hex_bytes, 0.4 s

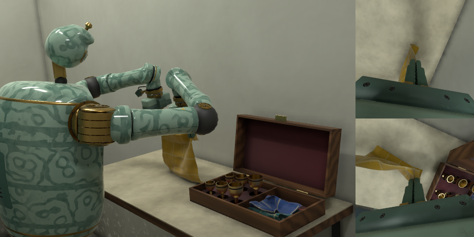R 17 397 1553, 14 98 10, 93 -10 -35, 2. L -97 385 1699, 11 99 11, 78 -16 60, 2. Base. Camera 586, -2 21 98, 100 8 0

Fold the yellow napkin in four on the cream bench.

72776D8CA8127CF7EBFFF80670C88982F7DD80EFFE800800800
